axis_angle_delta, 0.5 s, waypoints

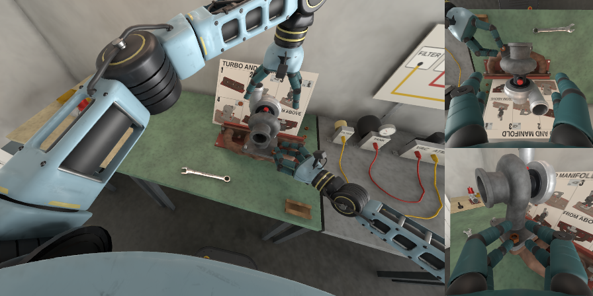R 474 -117 176, 67 72 -18, 73 -68 0, 19, tips 19 -18 131, 19 17 131, -19 18 131, -19 -17 131. L 530 -45 348, 1 1 -100, 9 100 1, 112, tips 19 66 131, 19 -66 131, -19 -66 131, -19 66 131. Base. Head 11 54. Camera 125 12 633, 57 12 -81, 20 -98 0

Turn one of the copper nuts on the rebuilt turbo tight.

right position: 1.8 1.7 0.0; rotation: 0.40 -0.53 -0.75 0.4; thumb: 0.0 0.0 0.0; index: 0.0 0.1 0.0; middle: 0.0 0.0 0.0; ring: 0.0 0.1 0.0
left position: 0.0 0.1 0.0; rotation: -0.18 0.98 -0.09 0.1; index: 0.0 0.0 0.0; middle: 0.0 0.0 0.0; ring: 0.0 0.1 0.0
base: 0.0 0.0 0.0
